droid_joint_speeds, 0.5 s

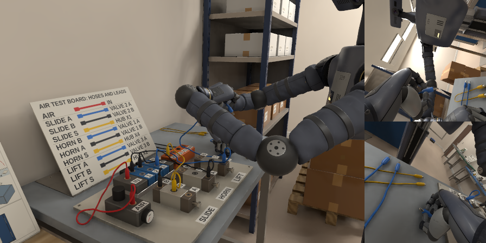R joints 59 26 -66 78 98 -95 -93, 478 -93 837, 0 0 -100, -77 64 0, 0, tips 18 36 105, 19 56 107, 7 44 71, -10 40 63, -21 39 57. L joints 56 19 -42 78 132 -92 -102, 464 -20 1056, -16 -79 -59, 76 28 -58, 0, tips 18 -35 106, 18 -56 109, 7 -45 63, -10 -42 56, -22 -41 51. Torso joints 676. Base. Camera 448 938 1251, 18 -95 -25, -98 -19 0

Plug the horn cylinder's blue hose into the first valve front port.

[0.04, 0.16, 0.27, 0.18, 0.39, -0.05, -0.07, 1.00, -0.002, 0.002, 0.000, 0.000, -0.002, -0.001, 0.000, 0.000, -0.009, 0.000, 0.000, -0.009, -0.001, 0.000, -0.006, -0.09, 0.34, 0.08, 0.38, -0.26, 0.41, 0.22, 1.00, 0.000, 0.000, 0.000, 0.000, 0.000, 0.000, 0.000, 0.000, 0.000, 0.000, 0.000, 0.000, 0.000, 0.000, 0.000, 0.000, 0.000, 0.000, 0.000]
